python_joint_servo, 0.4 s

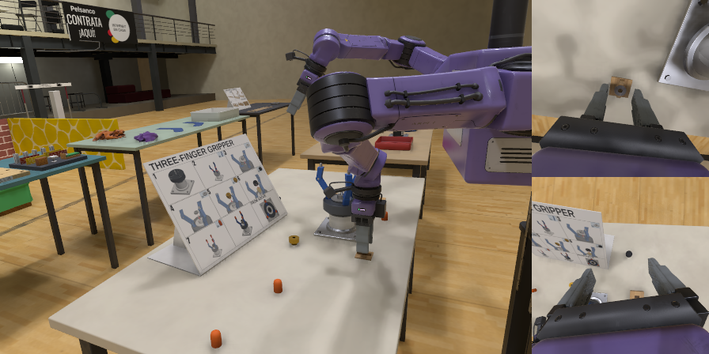R joints 128 58 67 111 63 87 20, 560 -246 1124, 50 0 -87, 9 -99 5, 94. L joints 93 26 58 124 53 75 73, 315 55 816, 0 0 -100, -12 -99 0, 43. Torso joints 764. Base. Camera 273 900 1242, 31 -91 -28, -95 -31 -5
right.servo_j([2.234, 1.021, 1.166, 1.933, 1.094, 1.519, 0.350])
right.gripper.move(0.094)
left.servo_j([1.631, 0.459, 1.018, 2.169, 0.933, 1.306, 1.269])
left.gripper.move(0.043)
torso.move(0.764)
base.move(0.000, 0.000, 0.000)

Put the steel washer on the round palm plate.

left.servo_j([1.601, 0.449, 1.000, 2.144, 0.905, 1.284, 1.282])
